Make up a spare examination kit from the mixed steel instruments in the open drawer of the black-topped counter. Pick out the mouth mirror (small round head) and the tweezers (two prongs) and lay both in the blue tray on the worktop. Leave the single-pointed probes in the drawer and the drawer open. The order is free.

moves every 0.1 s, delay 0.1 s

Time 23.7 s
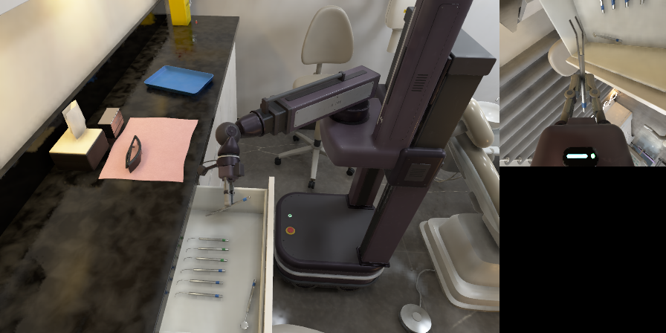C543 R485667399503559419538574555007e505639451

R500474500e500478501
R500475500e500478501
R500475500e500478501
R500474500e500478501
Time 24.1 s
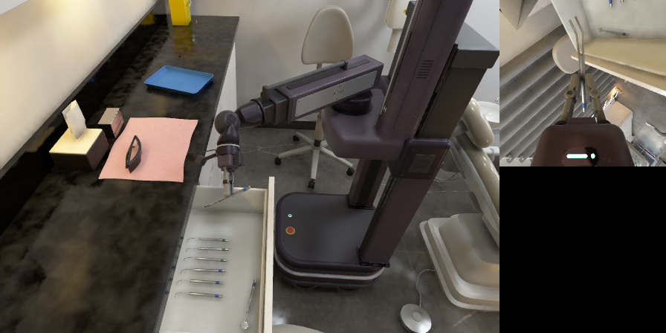C543 R486657399503559419538574556007e505629451

R500474500e500478501
R500474500e500478501
R500474500e500478501
R500477500e500478500
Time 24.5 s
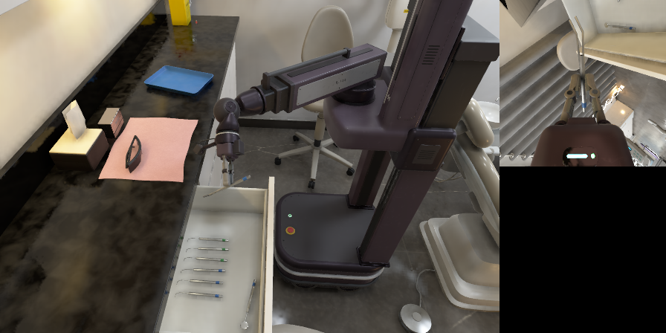C543 R486647399503559419538574555007e505619451

R500481500e500478498
R500486500e500485499
R500492500e500492500
hold
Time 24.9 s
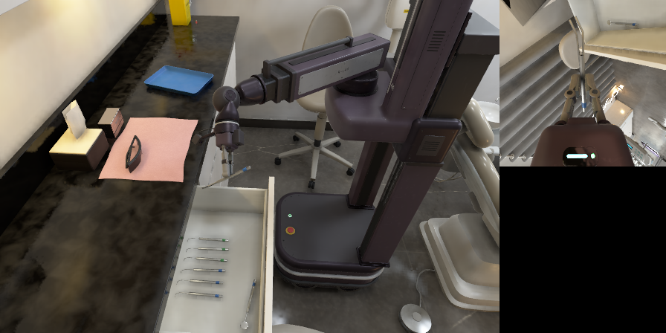C543 R486639399503561420538573557007e505610451

hold
R499500502
R495500511500501502500
R491499521500502504500
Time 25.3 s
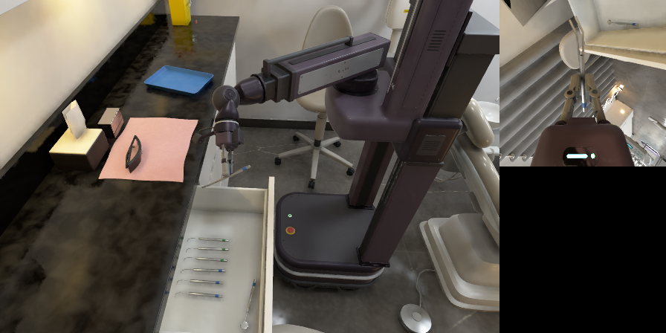C543 R485639400503560420538573557007e505610451

R484499531499504507500
R478499538500505510500
R472499541501506513500
R468498541501507514500
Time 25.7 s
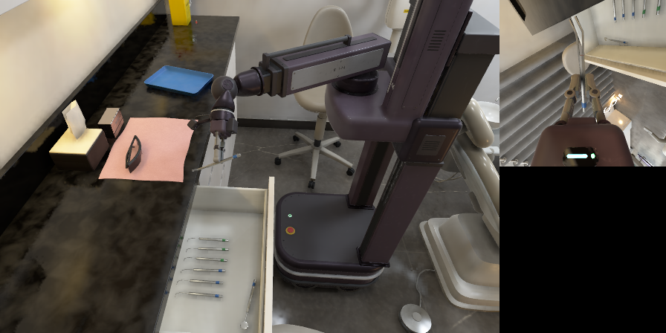C543 R477639414491560420532578554007e505610462

R465498539502508515500
R463498537503509516500
R463498536505509517500
R465497535506509516500
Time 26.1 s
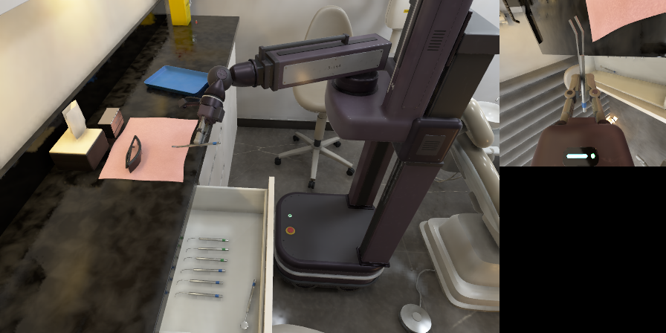C543 R462638431468558425520582554007e502610475

R468497535507509515500
R470497536508509515500
R472497536509509514500
R473497536510509514500
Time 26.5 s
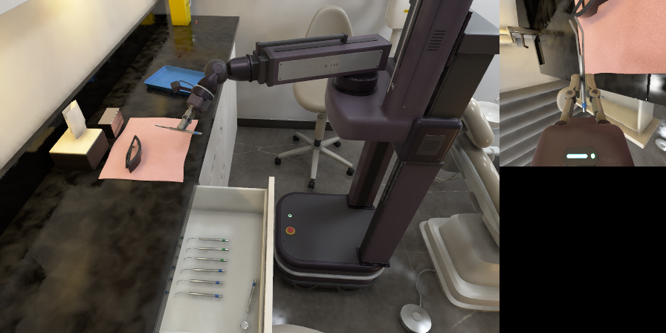C543 R449637446447555436509579560007e499610483

R475497537511509513500
R477497537512509512500
R479497538512510511500
R481497539513510510500
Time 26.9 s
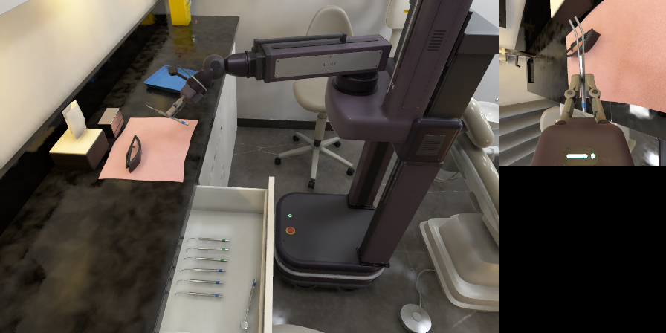C543 R438635463429553453504570572007e498610489

R483497541514509509500
R485497542514509508500
R487497545515510507500
R489498546516510506500
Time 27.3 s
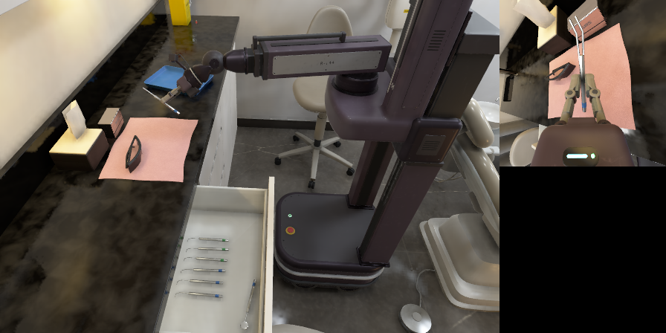C543 R431634481418550473506555584007e497610496

R492499549516510504500
R494500551516510502500
R498502553515509499500
R502505553513508496500
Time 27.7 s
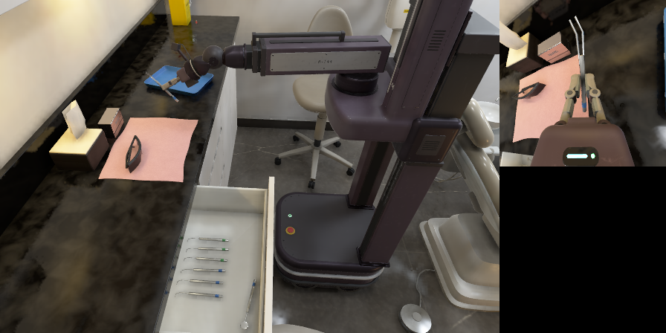C543 R428634502413550497516534593007e496610503

R506509553512507493500
R508512552511506490500
R506515551509506487500
R501518549507506485500
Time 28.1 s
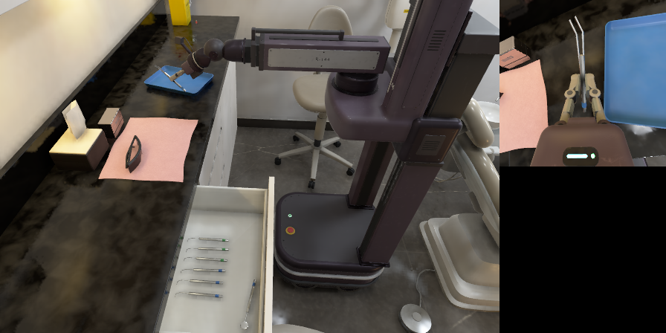C543 R431638525420559513527516595007e496610515

R495520544505504483500
R491521537502502481500
R490521529499502481500
R491519523497501482500
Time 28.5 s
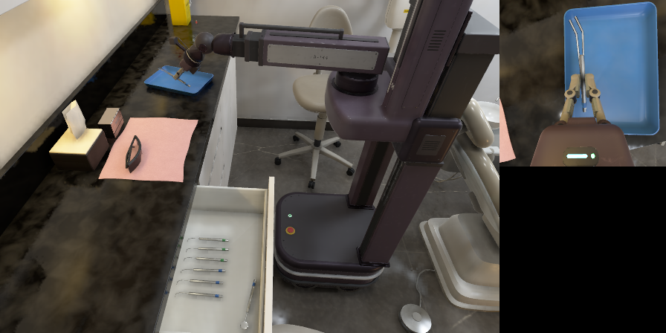C543 R429647543438576520534503594007e486610527

R494516515496501483500
R497513509495501485500
R499509504496500489500
R500506502497500492500
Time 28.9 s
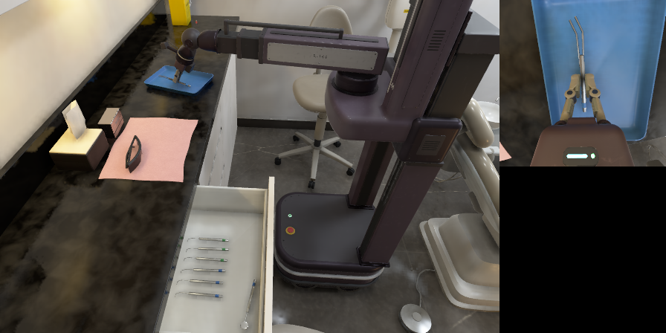C543 R427653549458589515536501593007e473610535

hold
R500501500500500498500
hold
hold
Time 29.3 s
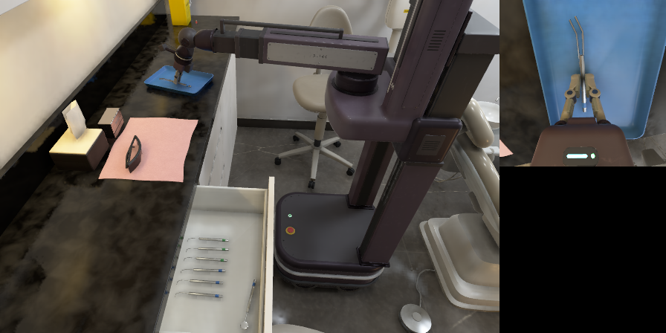C543 R427655549463592514536500593007e469610536

R500500500
R500502500498500497500
R499504500497500494500
R499504500498500494500
R499503500499500495500
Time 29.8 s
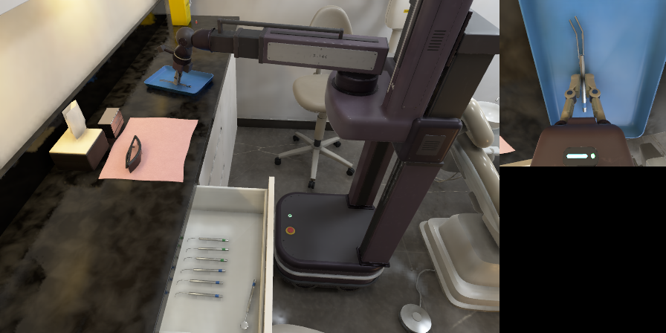C543 R427656549469594511536501593007e467610537

R499502500499500496500
R500500500500500500500
hold
hold
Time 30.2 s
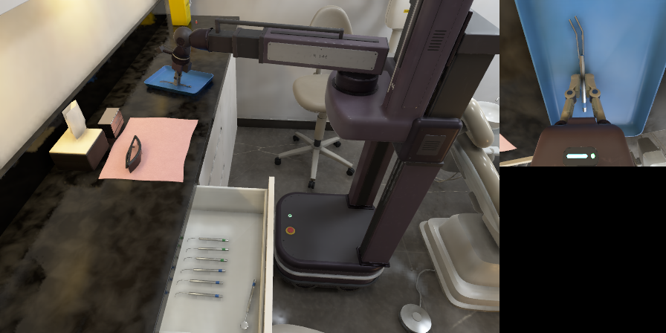C543 R427656549471595511536500593007e465610538

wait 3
R500500500500500501500
R500499500500500502514
hold
hold
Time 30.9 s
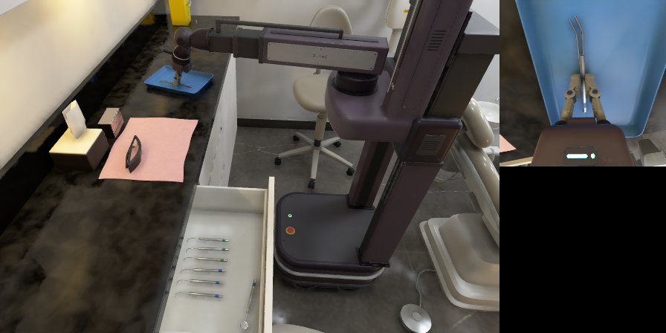C543 R427656549470595511536501593008e466610538

hold
hold
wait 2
R500497500502500504500
R500494498503499508500
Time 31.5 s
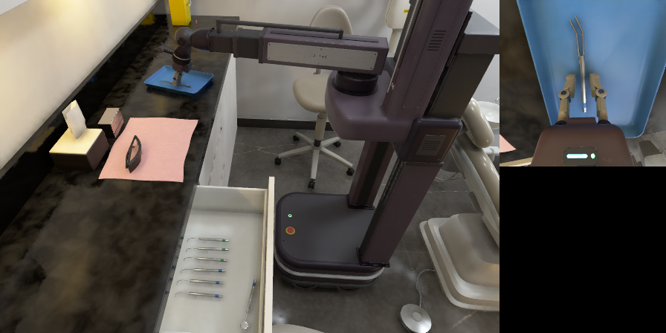C543 R427656549469595511536501593021e466610538

R502491494504498511500
R503489490506497514500
R504486482506496516500
R507484474506494516500
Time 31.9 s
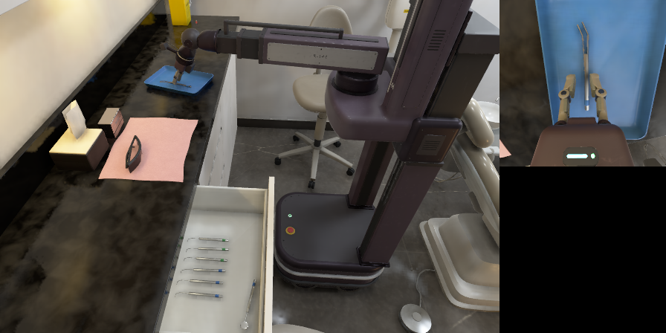C543 R427652547454588516533500594021e474610533

R509483466506492515500
R510483460505490514500
R509484454504488513500
R506485450503486511500
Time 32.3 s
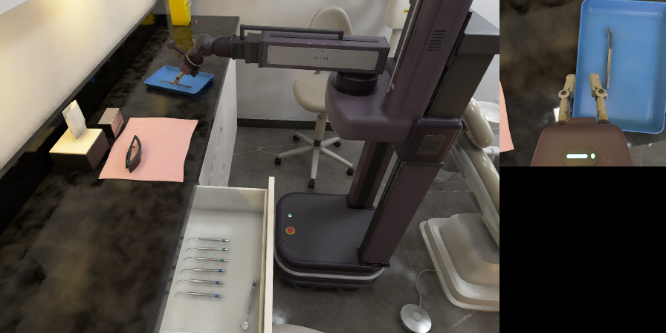C543 R431645532434573516522498598021e488610521

R502488448502486509500
R499491447501486507500
R498494446500486505500
R498496446500487504500
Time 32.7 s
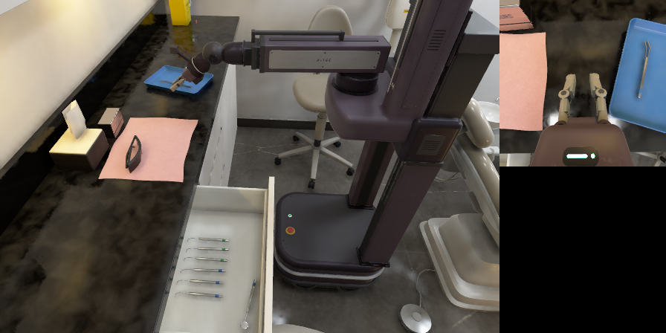C543 R433640510422563504502496600021e496609508

R501497446500487502500
R505499446500487501500
R507500446501487500500
R509501446502488500500
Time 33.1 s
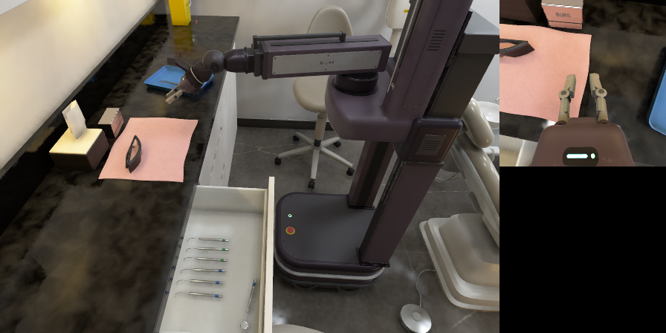C543 R433639486420560490484495599021e497610495

R511500446502488500500
R514500447502488500500
R516500448502488500500
R517500449501488500500
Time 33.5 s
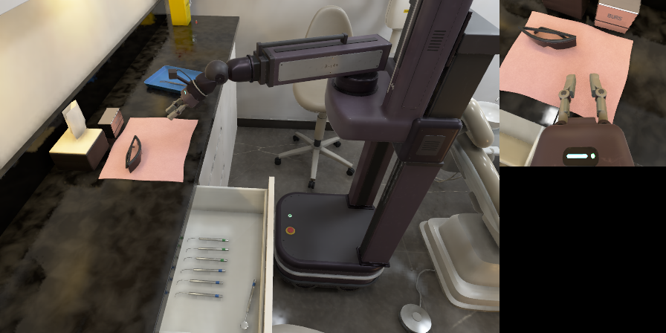C543 R439639463423559478467491594021e501610481

R519500449501488500500
R520500450502487500500
R523500450501487500500
R525500451499486499500
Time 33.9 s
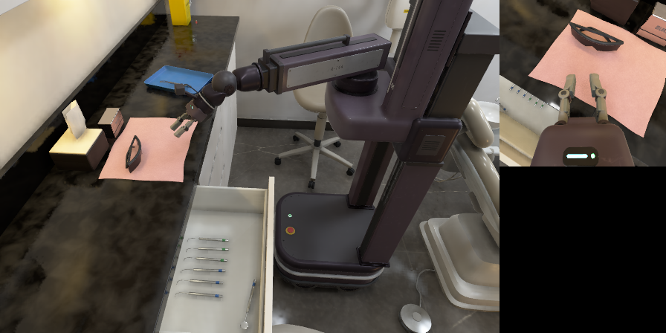C543 R447639441427559466451488586021e506610468

R527500453498485498500
R528501454498485497500
R529501454498484497500
R530500453497483496500
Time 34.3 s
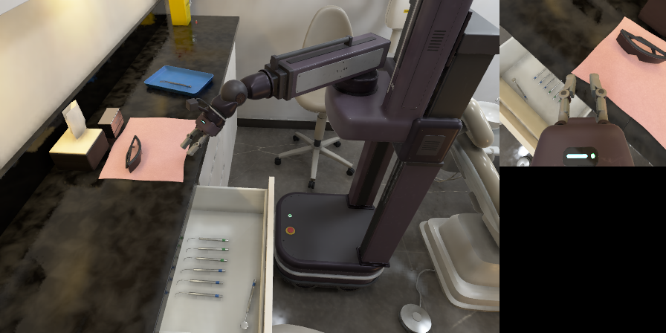C543 R459639420436560451434491575021e511610457

R529500453496483496500
R527499451496482496500
R523500450497482496500
R520499449497483495500
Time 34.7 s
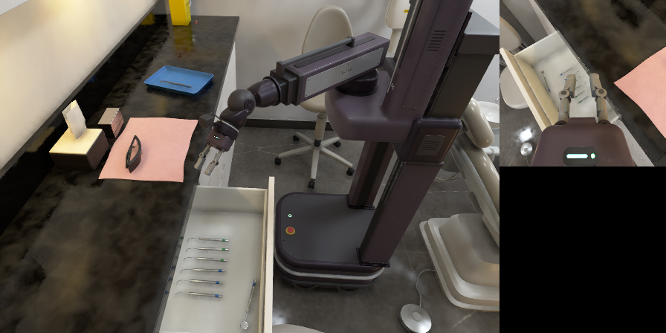C543 R472639400453559435418497556021e514610447

R517499448498484496500
R516498447498484497500
R516498447499484497500
R516499449499485498500
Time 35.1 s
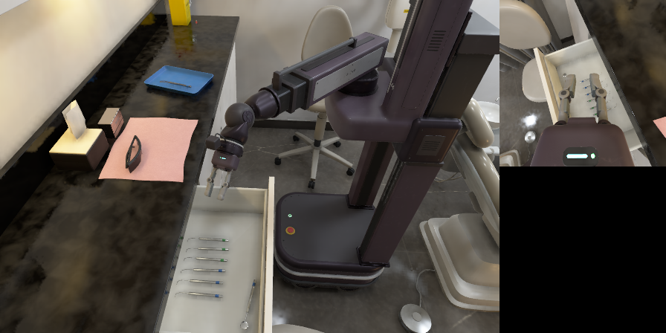C543 R480639377473559424407502535021e512610431

R515499452499487500500
R513499457499489501500
R510498465500491502500
R508499475500494502500
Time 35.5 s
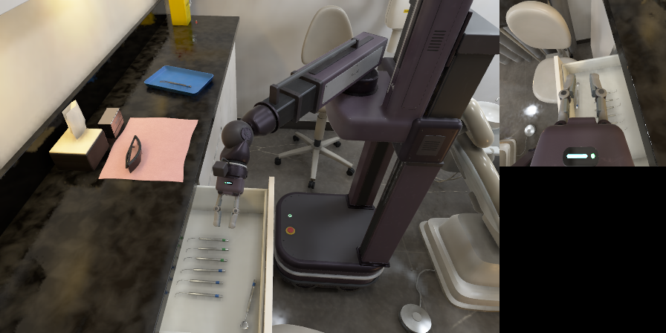C543 R487638357488558420402503517021e510610414

R504499487500497501500
hold
hold
hold
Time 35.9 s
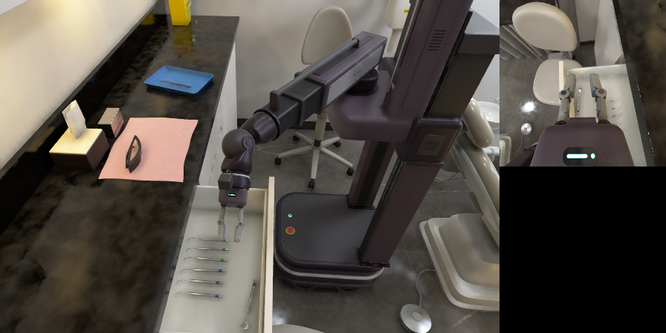C543 R489638350491558419401501512021e510609408

hold
R500503500e499503500
R500507500e499507500
R500511500e499511500
R500515500e499515500
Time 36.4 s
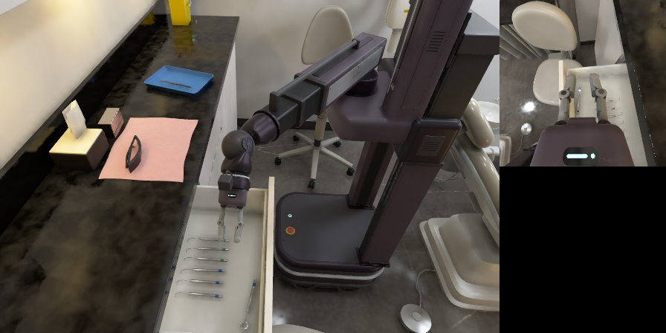C543 R489639350491558419401501512021e510611408

R500519500e499519500
R500524500e499521499
R500527499e499522498
R500528500e499522498
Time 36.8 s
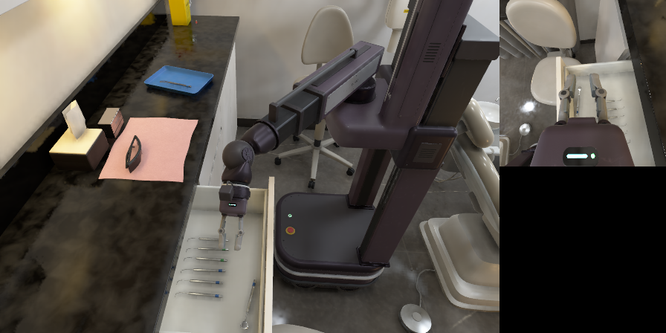C543 R489647350491558419401501512021e510619408

R499527500e499522499
R499525500e499522500
R500526500e499522500
R500525500e500522500
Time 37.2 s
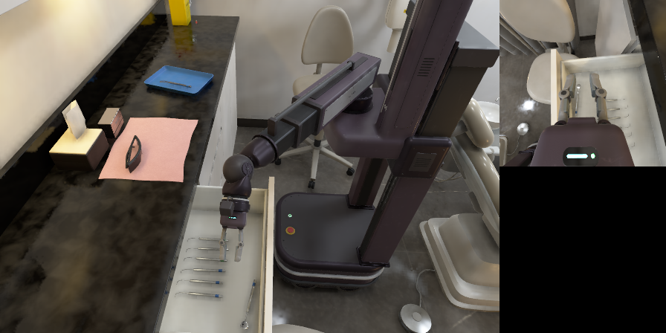C543 R489658350491560420401501512021e509629408

R500525500e500522500
R500525501e499522500
R500525500e499522500
R500525500e499522500
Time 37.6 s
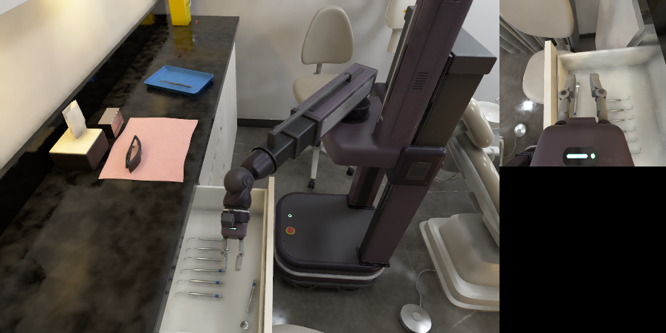C543 R489668350491560420401501512021e509639408

R500525500e499522500
R500525500e499522500
R500526500e499522499
R500526500e499522500
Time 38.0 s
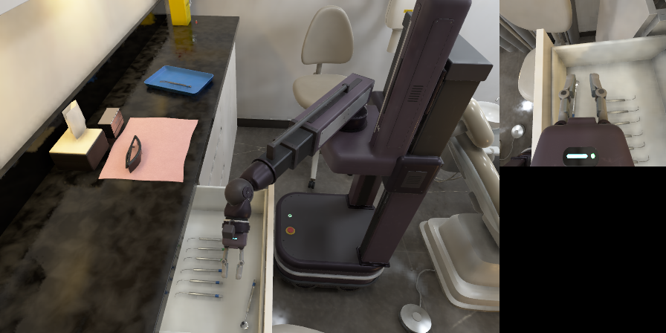C543 R489678350491559420401501512021e510649408

R500526500e499522500
R500524500e499522500
R500525500e499522500
R500526500e499522500
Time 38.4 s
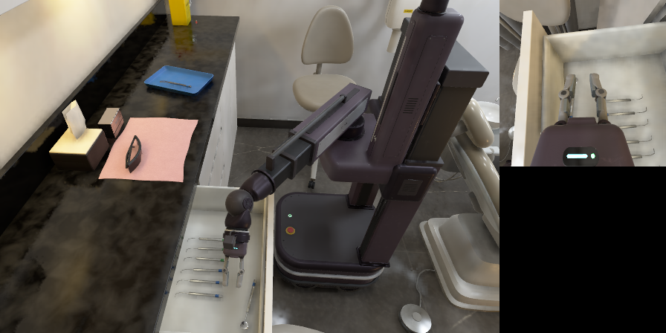C543 R489688350491559420401501512021e510659408

R499525500e499522500
R500525500e499522500
R500523500e500522501
R500520500e500522502
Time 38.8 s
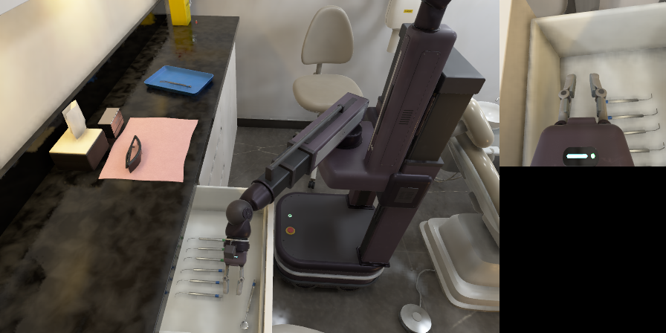C543 R489698350491559420401501512021e509669408

R500515501e500517502
R500509500e500510501
R500503500
hold
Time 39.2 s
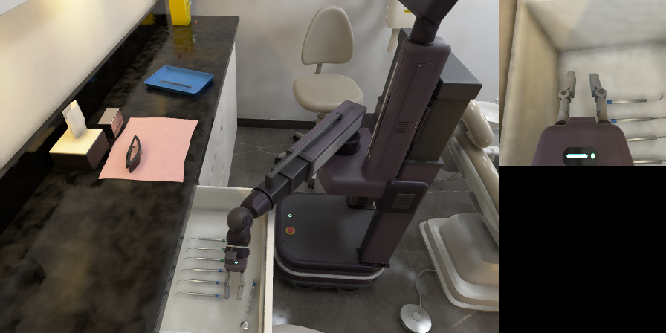C543 R489705350491558419401501512021e510676408

hold
hold
R505504500502498497500
R511508501505497494500
R514512501508497492500
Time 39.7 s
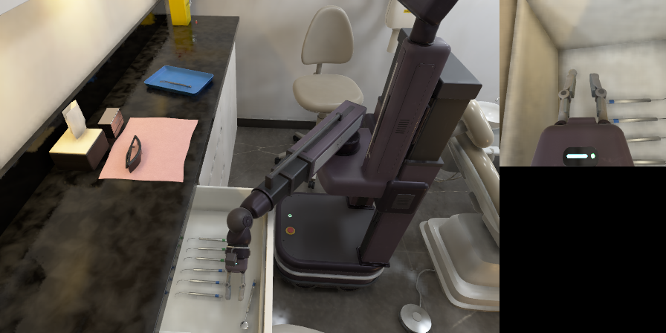C543 R490706350494560421401504510021e510676408

R516516501512497492500
R514519501515498494500
R512520501517498496500
R508519501517499497500
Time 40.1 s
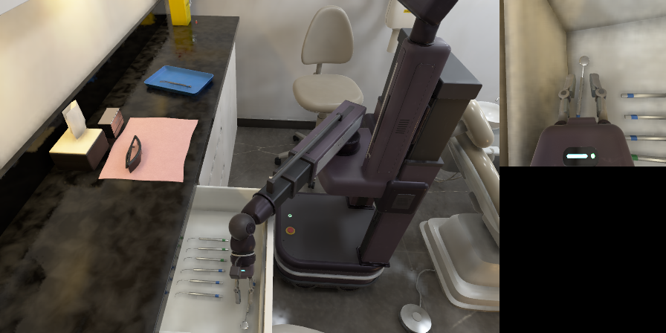C543 R497713350504575434401512508021e511676403

R504516501516500499500
R502512501513500500500
R501508501509499501500
R500504501505500501500
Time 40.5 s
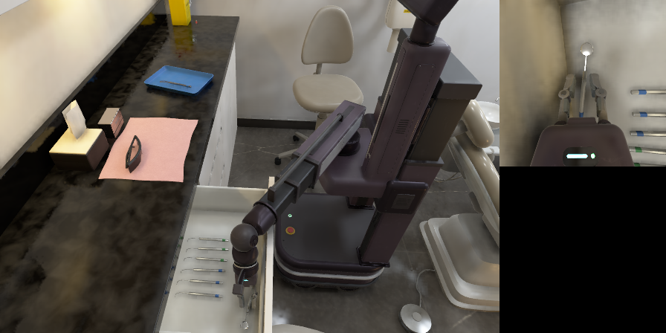C543 R499719351505587451401511510021e511676395

R499501500502500500500
hold
hold
hold
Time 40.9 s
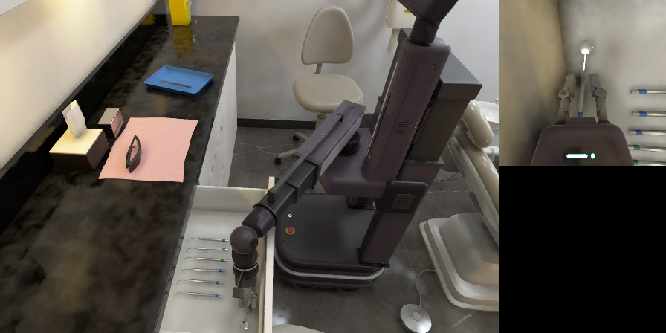C543 R498719351505588454401511510021e511676394

R500502500502500500500
R500504500505499499500
R499505499507499499500
R499505499507499499500
R500504499506499500500
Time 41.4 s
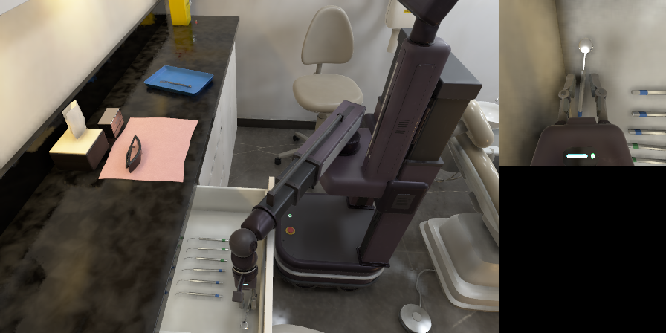C543 R498721351506591459401511510021e510676391

R500503499505500500500
R500503500505500499500
R500503500505500499500
R500503500505499499500
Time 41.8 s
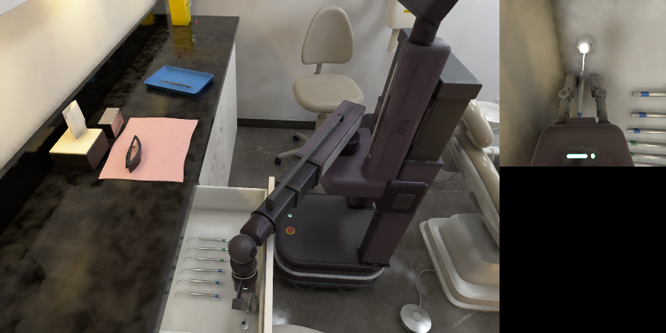C543 R498722350507594467401511510021e510676387

R500500500499500500500
R500500500498500500500
hold
hold
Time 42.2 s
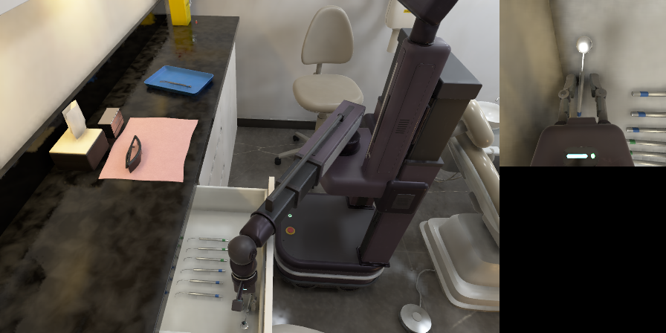C543 R498722350506595469401510510021e510676386

R500500500
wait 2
R500500500499500499500
R500500500499500499479
hold
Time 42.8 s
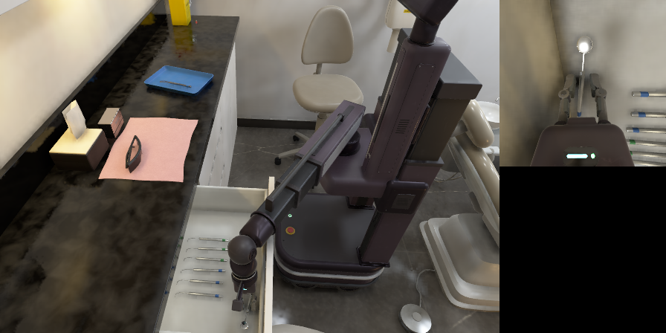C543 R498722350507595468401510510021e510676386

hold
hold
R501499500
hold
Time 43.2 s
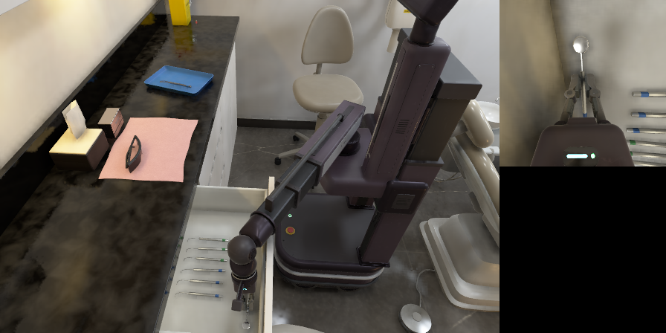C543 R498722350507594468401511510007e509676386

hold
hold
R499498500496500500500
R499495500493500499500
R499493501490500498500
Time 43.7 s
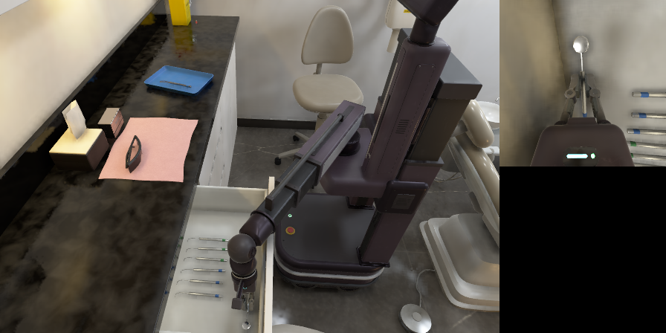C543 R498722350508593464401512509007e509676387

R499490500487500498500
R497487500484501498500
R495485500483501499500
R494484500483501501500
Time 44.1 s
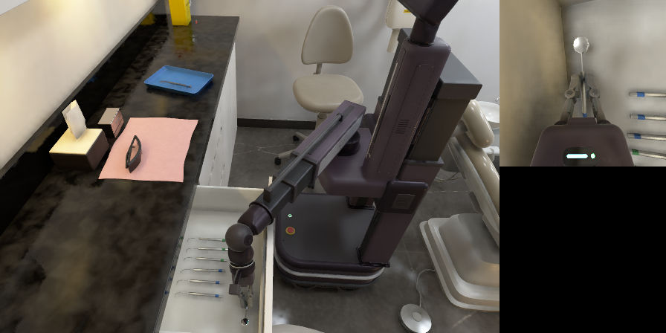C543 R497717350510584446402516507007e508676395

R492483500484502502500
R490483499484502505500
R489483498485503507500
R488485499488504508500
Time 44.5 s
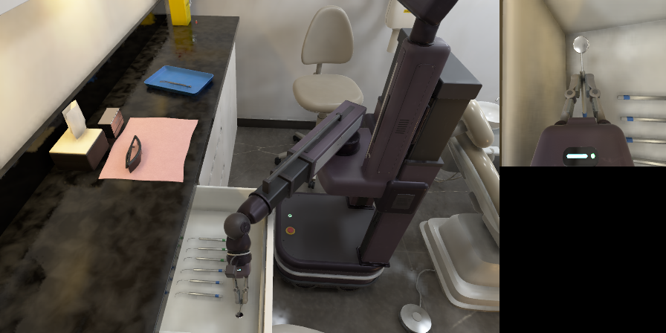C543 R493710350504569428401513506007e508676404

R488487500491504508500
R491490499493504507500
R494493499495503506500
R497497500
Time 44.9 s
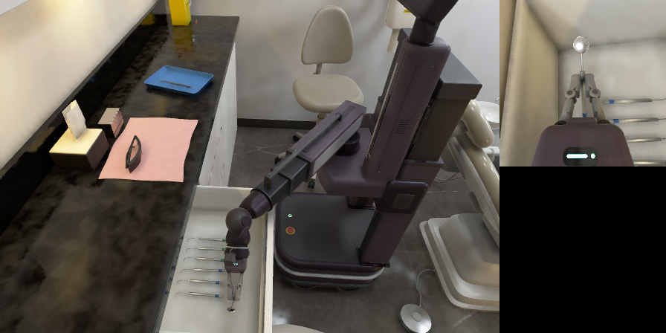C543 R489705350493559420401503511007e509676408

hold
R499500500
hold
R500500500
R500498500
